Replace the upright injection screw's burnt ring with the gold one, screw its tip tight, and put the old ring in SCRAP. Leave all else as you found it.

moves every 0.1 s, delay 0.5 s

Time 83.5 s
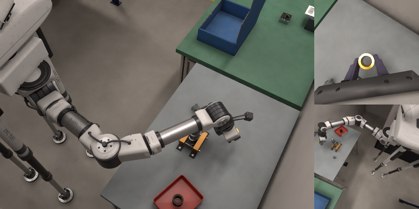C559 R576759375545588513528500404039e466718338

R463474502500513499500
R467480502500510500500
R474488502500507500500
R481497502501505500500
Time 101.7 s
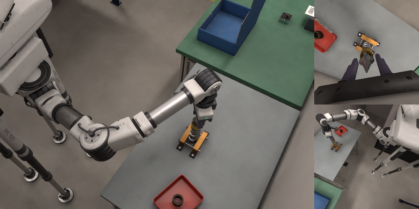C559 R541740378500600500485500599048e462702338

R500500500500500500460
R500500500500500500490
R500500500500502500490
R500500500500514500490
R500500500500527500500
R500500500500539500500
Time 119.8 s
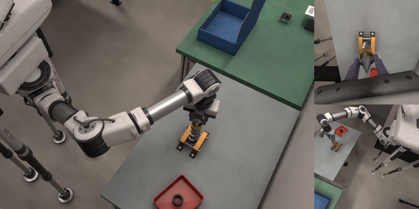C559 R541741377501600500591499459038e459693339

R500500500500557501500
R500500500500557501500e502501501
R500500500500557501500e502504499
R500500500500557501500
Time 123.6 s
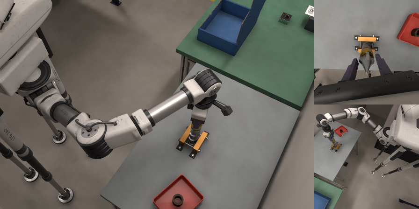C559 R541741378500600500482500402048e460697338

R500500501501443500500e499495501
R500500500501444500500
R500499499500444500500
R500501500500443500500
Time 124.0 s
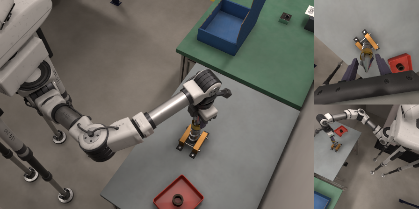C559 R541741377500600500569500427048e461702337

R500500501501443500500e499498500
R500500500501443500500e499493501
R500499499500444499500
R500500500501444499500
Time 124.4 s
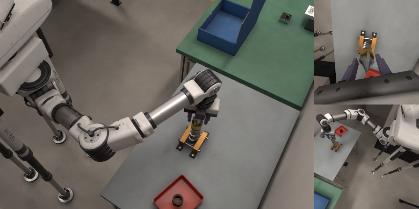C559 R541741377500600500600500502048e462702338

R500501500501445500500
R500500500500453500500
R500500500500464500500
R500500500500480500500
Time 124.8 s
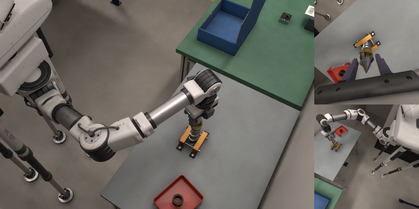C559 R541741378500600500565500576048e461702338

hold
hold
R500500501500500500460
R500500500500500500460
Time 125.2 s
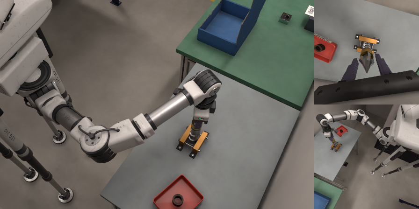C559 R541741377500600500504500600048e462704337

R500500500500500500460
hold
R500500500500500500464
R500500500
R500500500500502500500
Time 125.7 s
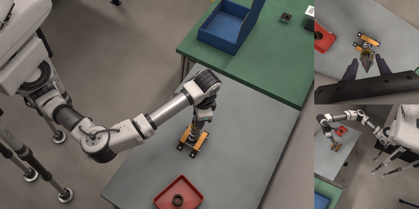C559 R541741378500600500486500599048e462704337

R500500500500513500500
R500500500500527500500
R500500500500541500500
R500500500499550501500
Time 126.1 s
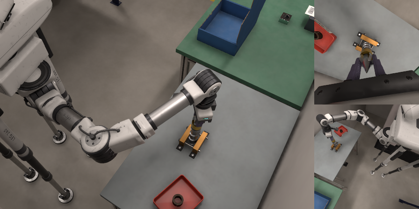C559 R541741378500600500486500599031e462704337

R500500500499554501500
R500500500499555500500
R500500500499555501500
R500500500499555501500
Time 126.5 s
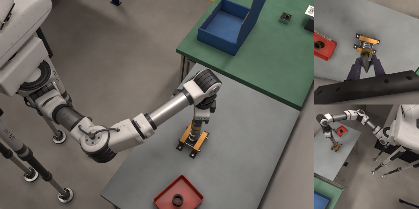C559 R541741378500600500513500599030e462704337

R500500500499555501500
R500500500499555501500
R500500500499555501500
R500500500499555501500
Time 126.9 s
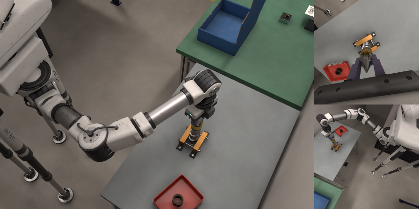C559 R541741378500600500585499552030e461700338

R500500500500556501500
R500500500500556501500
R500500500500555501500
R500500501500555501500
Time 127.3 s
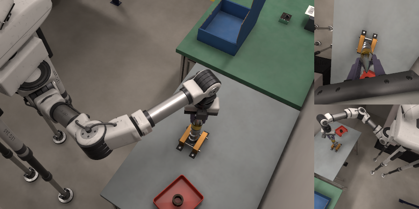C559 R541741377501600500596499474030e460697338

R500500501500555501500e500496502
R500500500500555501500e502501501
R500500500500555501500
R500500500500554501500e501499502
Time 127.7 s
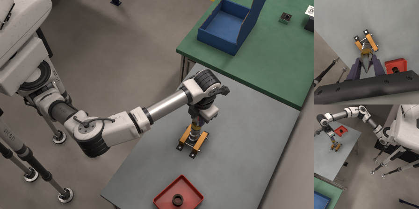C559 R541741377501600500547500412030e458693339

R500500500500548501500e503504500
R500500500500540501500
R500500500500532501500
R500500500500525501500
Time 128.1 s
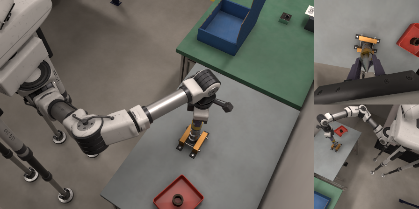C559 R541741377501600500468500405030e458691339

R500500500500520501500
R500500500500517501500e503505500
R500500500500514501500e504511498
R500500500500512501500
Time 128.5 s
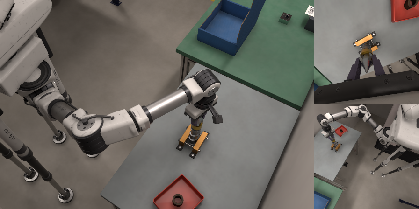C559 R541741377501600500420501440030e458691339

R500500500500510501500
R500500500500509501500
R500500500500507501500
R500500500500505501500
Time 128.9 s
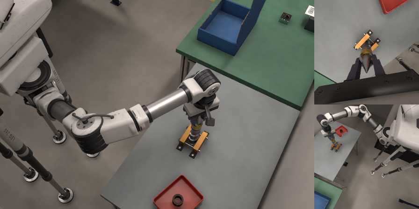C559 R541741377501600500407501462030e458692339

R500500500500504501500
R500500500500504501500
R500500500500504501500
R500500500500504501500
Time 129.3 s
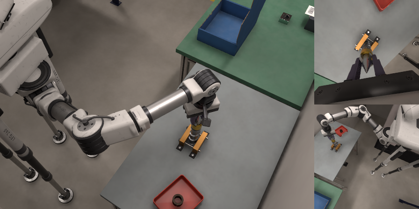C559 R541741377501600499404501473030e458692339

R500500500501505501500
R500500500500500500500
hold
hold
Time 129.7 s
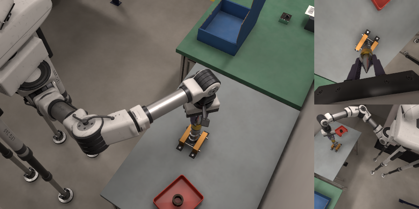C559 R541741377501600499403501476030e458692339

hold
hold
R500500500500500500540
hold
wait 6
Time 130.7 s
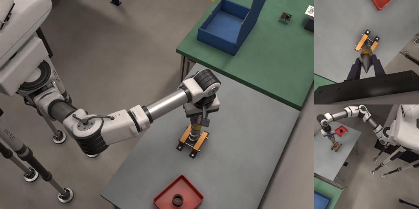C559 R541741377501600499403501476030e458692339

R500496500
R500487500
R500475500500500499500
R498465501499500497500
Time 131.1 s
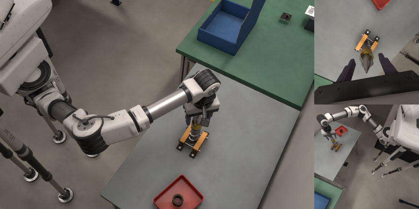C559 R541741377501600499403501476070e458692339

R493460501499500494500e491490497
R483459502499500490500e481496485
R472463503498501487500e472498477
R463469504497501486500e463495474
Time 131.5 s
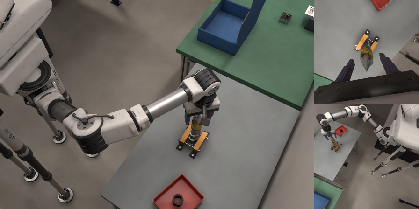C559 R541739377501600499403501476070e458691340

R460477506498500487500e466503474
R462486506498500489500e471508477
R468492504499500491500e475506483
R475496503499500494500e480502489
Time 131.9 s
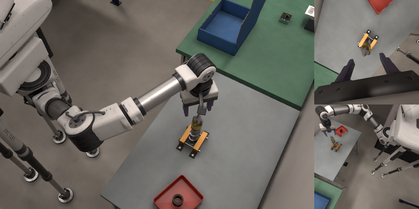C559 R537723378510600498403509476070e453686338

R483498503500500497500
R492500502
hold
hold
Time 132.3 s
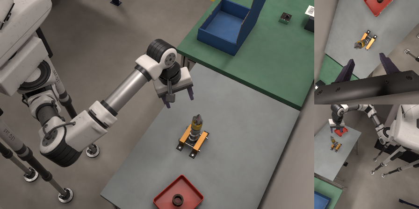C559 R521712380529595495407527476070e439687327

hold
hold
hold
hold
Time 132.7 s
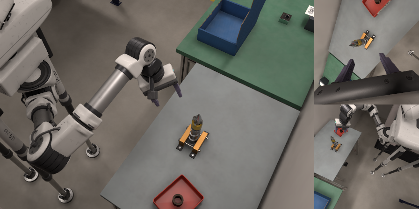C559 R514711381535593494409533476070e433687324

hold
hold
hold
hold
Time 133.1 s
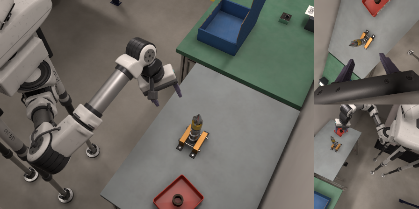C559 R514711381535594494409533476070e433687324

hold
hold
hold
hold
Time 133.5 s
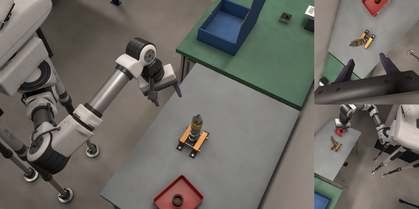C559 R514711381535594494409533476070e433687324

done
